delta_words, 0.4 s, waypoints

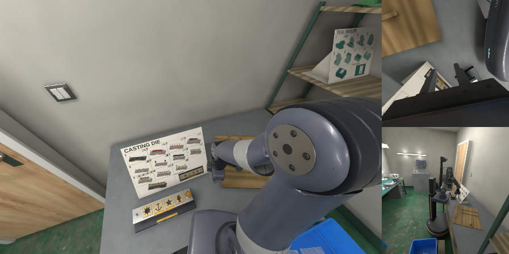R 116 620 276, -1 100 0, 0 0 -100, 44. Base. Head 9 45. Camera 765, 0 71 71, 100 0 0

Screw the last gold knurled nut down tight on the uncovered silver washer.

R right 110 down 14 away 56 ccw 36 tipright 1 B500500500
